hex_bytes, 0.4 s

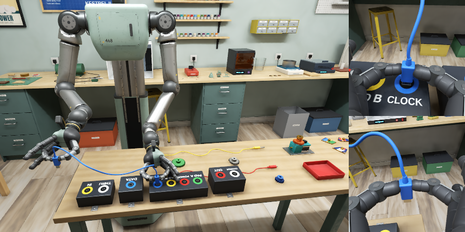R -400 416 536, 5 20 -98, -100 -1 -5, 11, tips 0 -17 128, 23 78 145, 0 12 131, -23 77 146. L -66 552 593, 20 19 -96, -98 8 -19, 11, tips 0 17 128, 23 -77 145, 0 -12 131, -23 -78 145. Base. Camera 631, 0 43 91, 100 0 0

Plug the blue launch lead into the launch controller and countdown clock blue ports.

800800800800800800FFF8008008008008008008008008008008008007FB801802800800800FFF800800800800800800800800800800800800800800800
